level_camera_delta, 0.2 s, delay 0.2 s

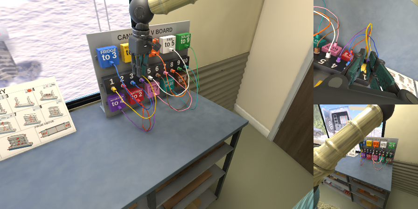R -81 268 672, -13 99 10, -69 -1 -72, 14. Camera 1439, -1 55 84, 100 3 0

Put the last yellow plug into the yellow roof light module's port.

R510478592501520499486
